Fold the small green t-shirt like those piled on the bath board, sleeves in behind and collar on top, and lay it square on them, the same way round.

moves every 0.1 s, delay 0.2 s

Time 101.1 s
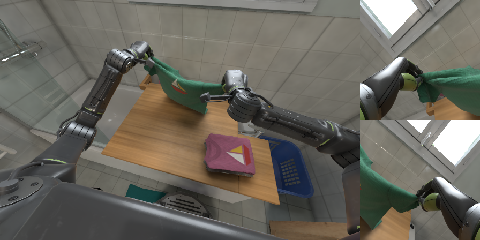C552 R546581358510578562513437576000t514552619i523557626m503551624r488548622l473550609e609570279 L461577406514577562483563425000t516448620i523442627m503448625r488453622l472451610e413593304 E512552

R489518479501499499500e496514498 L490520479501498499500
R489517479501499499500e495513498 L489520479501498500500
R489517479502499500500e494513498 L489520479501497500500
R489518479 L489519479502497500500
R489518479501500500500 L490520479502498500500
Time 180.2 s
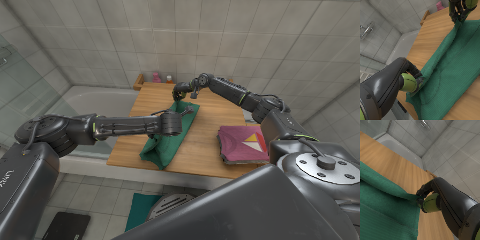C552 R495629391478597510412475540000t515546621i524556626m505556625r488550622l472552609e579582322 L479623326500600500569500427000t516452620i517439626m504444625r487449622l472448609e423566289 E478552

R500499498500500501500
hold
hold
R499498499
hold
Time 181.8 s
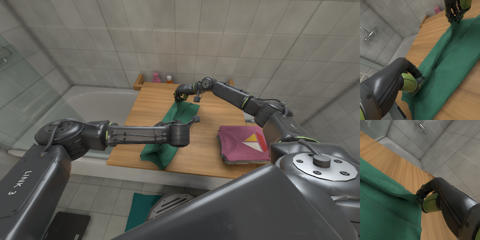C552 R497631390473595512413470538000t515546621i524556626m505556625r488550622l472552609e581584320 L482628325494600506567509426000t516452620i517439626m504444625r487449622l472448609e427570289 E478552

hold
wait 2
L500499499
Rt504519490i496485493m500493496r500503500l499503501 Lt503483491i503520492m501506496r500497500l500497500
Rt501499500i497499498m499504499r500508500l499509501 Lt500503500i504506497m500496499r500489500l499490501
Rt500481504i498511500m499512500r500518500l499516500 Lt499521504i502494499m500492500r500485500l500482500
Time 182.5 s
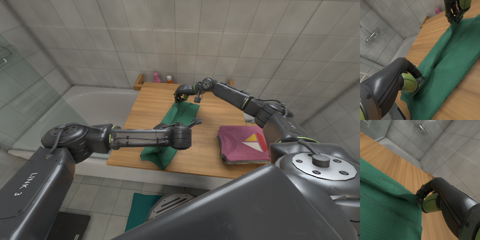C552 R497631390472595512413469539000t515546621i524556626m505556625r488550622l472552609e582585320 L482629325493599507567510426000t516452620i517439626m504444625r487449622l472448609e429574289 E478552

Rt501476504i498513500m500513500r500514500l500515500 Lt498525504i502491499m500486500
Rt501475503i499513500m500511501 Lt498525503i501488500m500487501r500491500
Rt500489501i500506500m500505500r500506500l501507500 Lt499511501i501494500m500493500r500494500l501495500
Rt500498500i500501500m500501500 Lt500502500i500499500
hold
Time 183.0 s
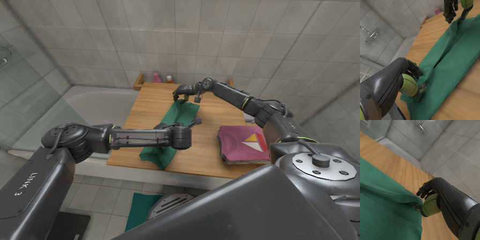C552 R497631390472595512413469539032t515523624i521570625m504570625r488567622l471569610e582585320 L482629325493599507567510426032t515477624i521430625m504430625r487433622l472430609e429574289 E478552

hold
hold
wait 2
R500499499500500498500 L500499499500500499500e499505498
R499498499499500497500 L500499500499500498500e498507497
R498497499498500495500 L499500500497500497500
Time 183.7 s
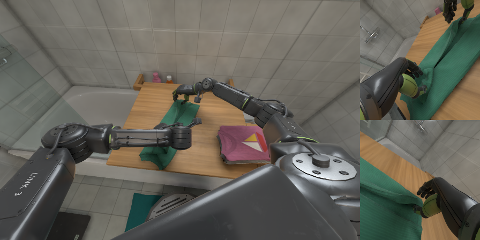C552 R497631390473595512413470539032t515523624i521570626m504570625r488571622l472573610e582585320 L482629325493600507567510426031t515476624i521430625m504430625r487430622l473428610e428574288 E478552

R499497499497500493500 L499500500496499497500
R499498499496500492500 L500501500496499496500
R499497499496500491500 L500500501495499495500
R500497498496500490500 L500500500495500495500
R500497498496500490500 L501500500495500495500
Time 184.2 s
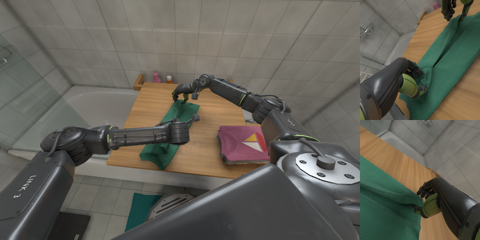C552 R497631390483598507410482540032t515523624i521570626m504570625r488571622l472573610e579582322 L483629325499600501568502426031t515476624i521430625m504430625r487430622l473428610e427576287 E478552

R500498497496500491500 L502500498496500496500
R501499497497500492500 L503499497497500497500
R504499496497500493500 L507499496
R506498495497500494500 L511499494499501499500
R507498494498500494500 L515499492500502500500
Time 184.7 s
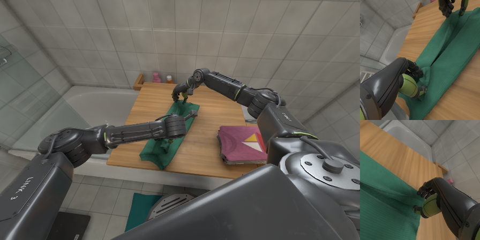C552 R499631389501600499408501540032t515523624i521570626m504570625r488571622l472573610e574577327 L485630324506600493568491427031t515476624i521430625m504430625r487430622l473428610e426577287 E478552

R507498494498500494500 L516499491500502500500
R507499494497500494500 L516499492
R508499493497501494500 L515499492500501499500
R509499493 L515499492500502499500
R511498492500501498500 L515499491
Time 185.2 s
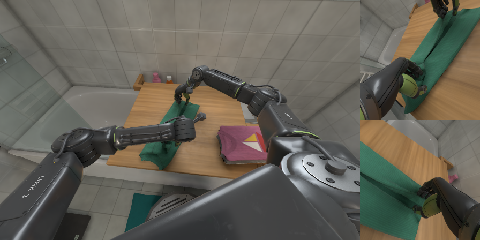C552 R503631386511599495409512540032t515523624i521570626m504570625r488571622l472573610e574575327 L493630321506600493566490425031t515476624i521430625m504430625r487430622l473428610e431579288 E478552

R512498492500502499500 L515499492500501500500
R511498492499502499500 L514498492500502500500
R509497494500503500500 L511497494500502500500e510496503
R507496496500504501500 L507497496500503500500
R505495497501505502500 L505495499501503501500
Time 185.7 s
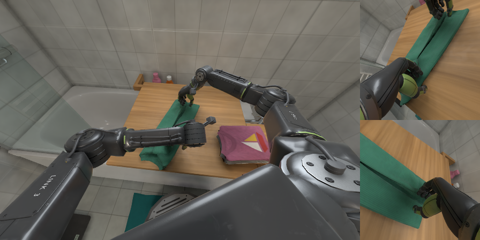C552 R510631383514599494411515544032t515523624i521570626m504570625r488571622l472573610e580574325 L501630317507599492563490423031t515476624i521430625m504430625r487430622l473428610e439579289 E478552

R504492497501507502500e511494496 L504493500502503501500
R504489497502508502500 L504490502502504501500
R504486497502508502500 L504487503501504501500
R503485497502507503500 L504484505501503501500
R503483498502507503500 L504483506501503500500
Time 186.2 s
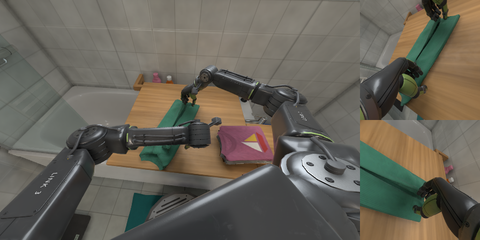C552 R512628382510599494416511553032t515523624i521570626m504570625r488571622l472573610e585572323 L503627318505600494558492419031t515476624i521430625m504430625r487430622l473428610e440577290 E478552

R502483498502507502500 L503483507501504500500
R501484499501506502500 L502484506501503501500
R500486499501505502500 L501487505501502501500
R500490499501503501500 L501491503
R500494499 L500495501501501500500
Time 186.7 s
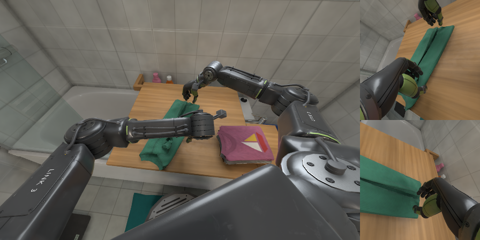C552 R513619382504600496424506564032t515523624i521570626m504570625r488571622l472573610e590570321 L505618322503600495554494416031t515476624i521430625m504430625r487430622l473428610e442571292 E478552

hold
hold
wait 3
R499500498
hold
hold
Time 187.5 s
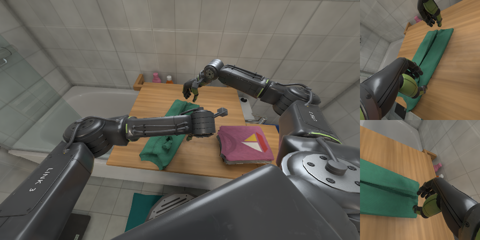C552 R513618382504600497424505565032t515523624i521570626m504570625r488571622l472573610e590569321 L505617323502600496553495415031t515476624i521430625m504430625r487430622l473428610e442571292 E478552

hold
E505500
E521499
E546497
E576495
E604493
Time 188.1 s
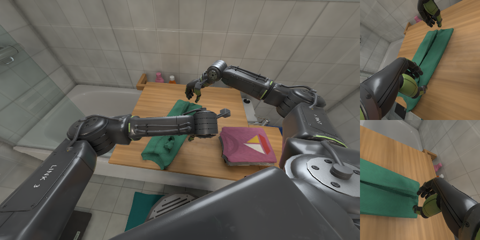C552 R520618381504600496427505568032t515523624i521570626m504570625r488571622l472573610e594569317 L509617322502600496549495413031t515476624i521430625m504430625r487430622l473428610e445571294 E481552

E628492
E648490
E662489
E669489
E669489
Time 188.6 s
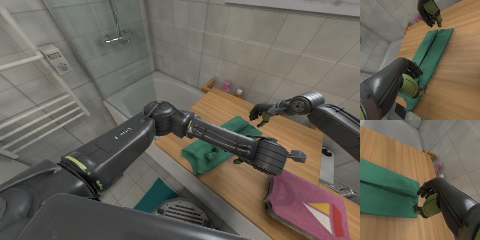C549 R612619332501600495489505599032t515523624i521570626m504570625r488571622l472573610e627570235 L566618294499600495481495402031t515476624i521430625m504430625r487430622l473428610e499572315 E521549

E663490
E650490
L499499500 E631492
E606493
E578495
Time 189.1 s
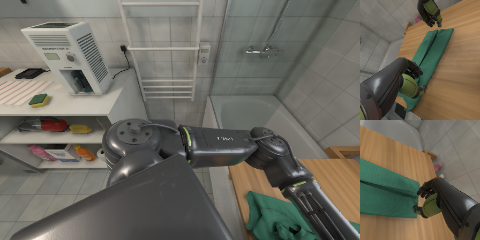C546 R650620223497600496562505578032t515523624i521570626m504570625r488571622l472573610e593571144 L591619229496600497417495444031t515476624i521430625m504430625r487430622l473428610e558573291 E566546

E547497
hold
hold
hold
hold
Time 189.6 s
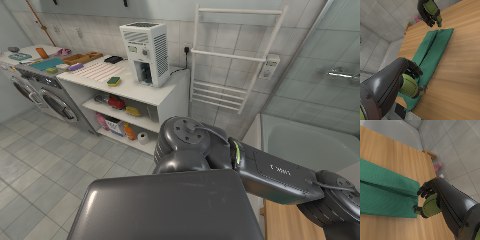C545 R639621173496600497585505553032t515523624i521570626m504570625r488571622l472573610e558572118 L586619198495600499403495475031t515476624i521430625m504430625r487430622l473428610e575573268 E586545

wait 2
E499500
E484503
E456507
E422513
E394518
E382520
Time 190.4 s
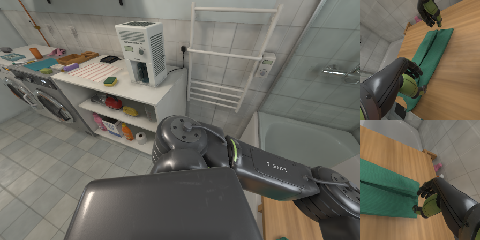C545 R642620181496600497582505557032t515523624i521570626m504570625r488571622l472573610e564572121 L587619203495600499405495470031t515476624i521430625m504430625r487430622l473428610e573573272 E582546

E388519
E411515
E445510
hold
hold
